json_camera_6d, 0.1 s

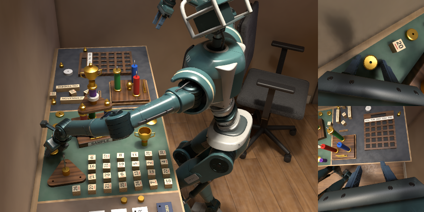R -13 -443 2125, -49 77 41, -29 -59 76, 54. L -456 189 1687, -43 50 76, 61 -46 65, 58. Base. Camera 1202, 4 -80 -60
{"right": {"position": [-0.013, -0.443, 2.125], "rotation": [-0.826, -0.251, -0.504, -0.285, -0.585, 0.759], "gripper": 0.054}, "left": {"position": [-0.456, 0.189, 1.687], "rotation": [-0.670, -0.735, 0.102, 0.606, -0.463, 0.647], "gripper": 0.058}, "base": [0.000, 0.000, 0.000]}

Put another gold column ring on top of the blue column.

{"right": {"position": [-0.013, -0.443, 2.125], "rotation": [-0.826, -0.251, -0.504, -0.285, -0.585, 0.759], "gripper": 0.054}, "left": {"position": [-0.456, 0.189, 1.686], "rotation": [-0.670, -0.735, 0.102, 0.606, -0.463, 0.647], "gripper": 0.018}, "base": [0.000, 0.000, 0.000]}
